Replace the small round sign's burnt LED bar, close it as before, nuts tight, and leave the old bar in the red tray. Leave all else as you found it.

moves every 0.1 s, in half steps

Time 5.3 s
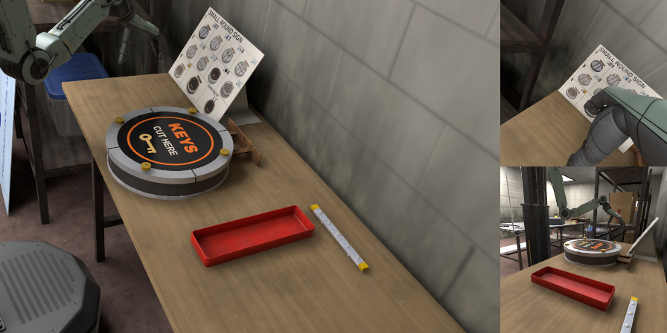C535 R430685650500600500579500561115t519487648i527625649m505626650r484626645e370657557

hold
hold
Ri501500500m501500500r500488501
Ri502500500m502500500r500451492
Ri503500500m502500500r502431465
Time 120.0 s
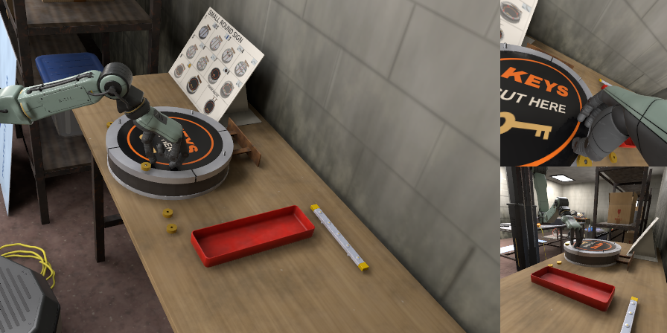C535 R465699527499600499600501506033t520531648i531582650m508583650r487548580e355668518

R454500472
R462500459
R482500455t497498500
R506502454t493498500
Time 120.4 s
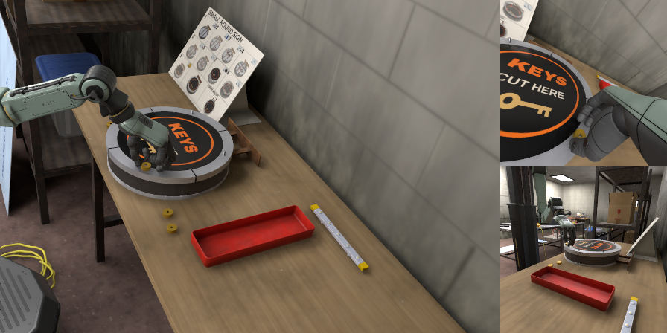C535 R458699521500600500600500506036t525528649i531582650m508583650r487548580e347669516

R529500465t492502500
R547500483t494505499
R548500508t498506499
R534500533t501504500
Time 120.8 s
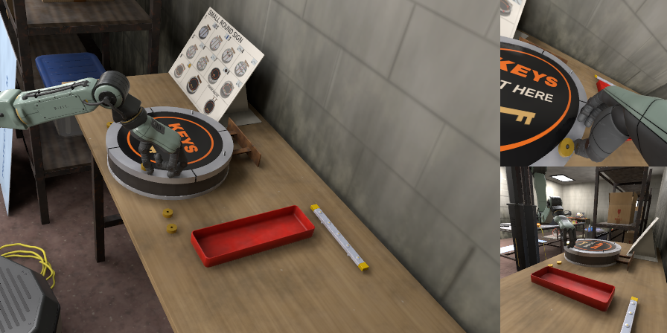C535 R467700518499600500600501506033t515530648i531582650m508583650r487548580e355668515

R514498552t502501500
R498498562t504500500
R476500539t503498500
R458500500
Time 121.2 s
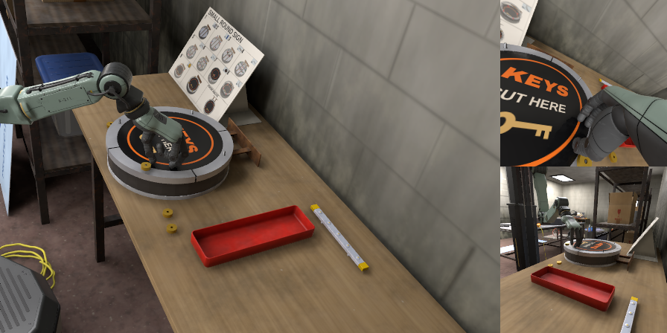C535 R465699527499600500600501506033t519530648i531582650m508583650r487548580e355668518

R454500472
R464500460
R484500456
R506500454t494500500
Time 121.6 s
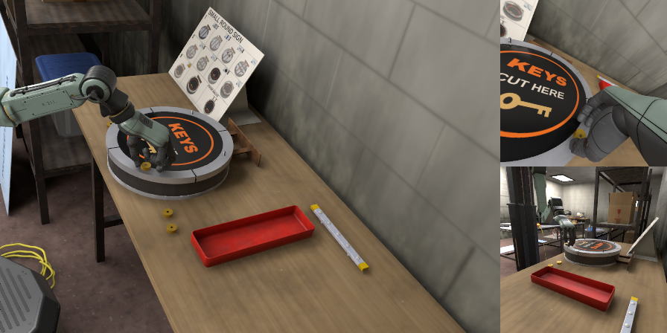C535 R459699519500600500600500506037t523526649i531582650m508583650r487548580e348669516

R529500465t494503500
R548500481t495506499
R548498508t498507499
R534500533t500505499
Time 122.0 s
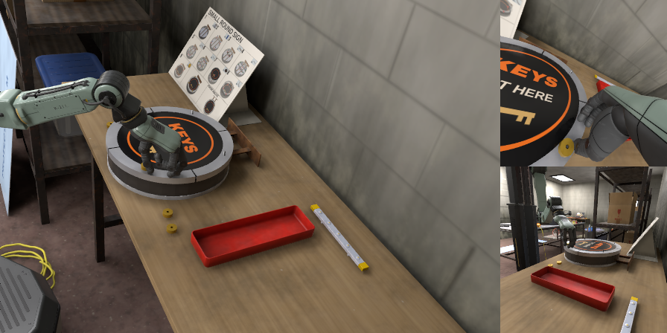C535 R466699517499600500600501506033t517530648i531582650m508583650r487548580e355668515

R514500552t502501500
R498498562
R478498539t503498501
R458500500
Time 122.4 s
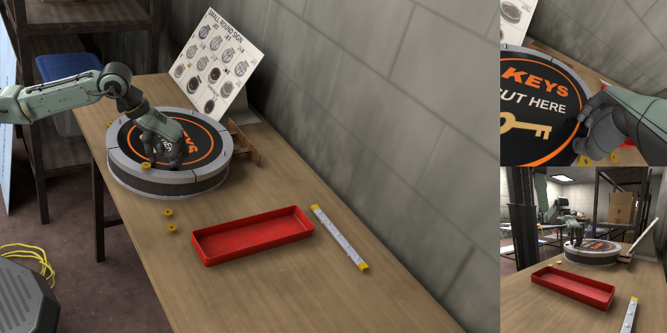C535 R465699527500600499600501506033t519531649i531582650m508583650r487548580e355668518

R447500469
R446500457
R460502465t497498500
R484502483t496499499
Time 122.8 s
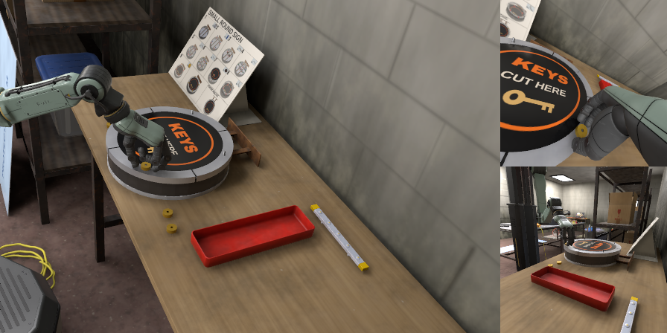C535 R456699520500600500600500506033t520530649i531582650m508583650r487548580e345670517

hold
Rt500500499
Rt501500500
R514498488
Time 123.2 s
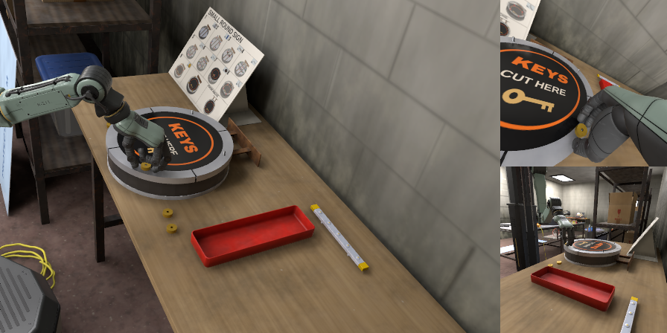C535 R456699520500600500600500507033t520530648i531582650m508583650r487548580e345670517

R533498472t500500501
R547500475
R550500488
R545498511t501504499
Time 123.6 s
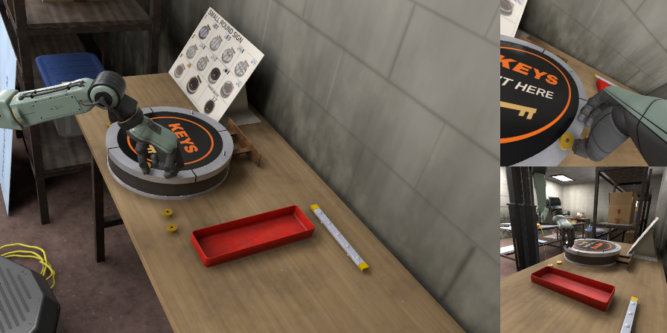C535 R464699515499600500600501507035t518528649i531582650m508583650r487548580e353668515

R532498533t502503499
R514500552
R498500564t501500500
R478500539
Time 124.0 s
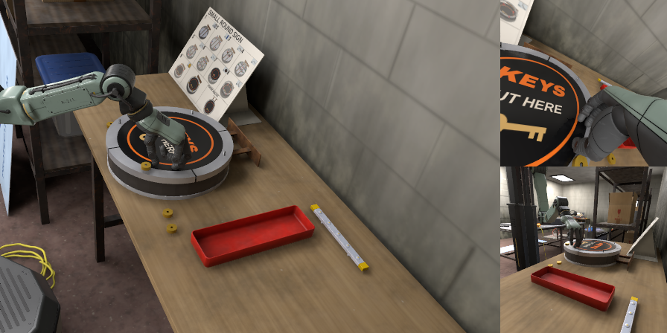C535 R468699527499600500600501507032t520531648i531582650m508583650r487548580e357667517

R458500500t500499500
R454500472
R461498461
R482500455t496498501
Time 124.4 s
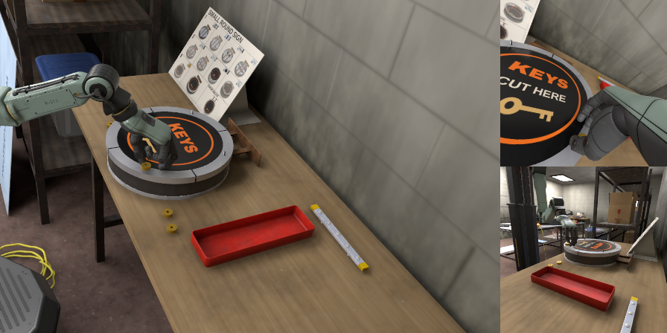C535 R459699522500600500600500506034t526530649i531582650m508583650r487548580e348669517

R506502452t492498501
R530500463t491503500
R548500481t494506499
R546500507t498506499
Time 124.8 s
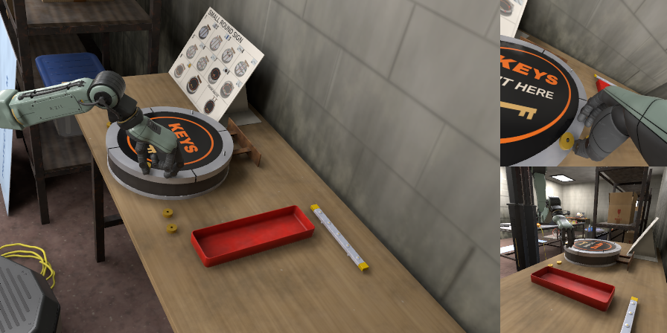C535 R466699516499600500600501506034t516529649i531582650m508583650r487548580e353668515

R532500533t501504499
R516498553t503501500
R498498562t503499500
R478500537
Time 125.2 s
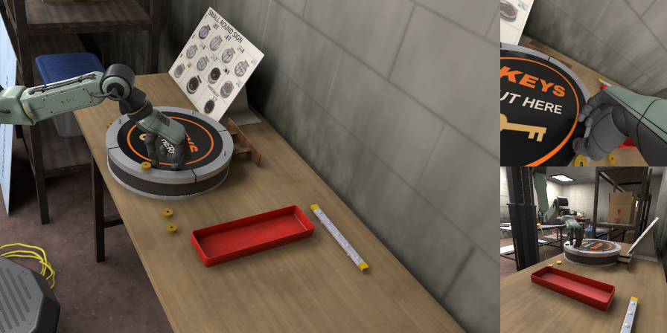C535 R468699527500600500600501507033t519531649i531582650m508583650r487548580e357667517

R458500500t501499500
R454500472
R461500461
R482500455
